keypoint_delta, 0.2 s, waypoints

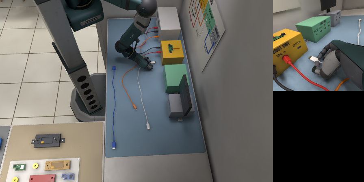R 112 1075 773, 66 65 37, 40 11 -91, 4, tips 18 32 107, 18 59 108, 6 43 70. Base. Camera 1076, 1 88 47, 100 -1 0

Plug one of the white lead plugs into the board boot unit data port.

R498504503503498498499498506t500505497i501493497m501500498
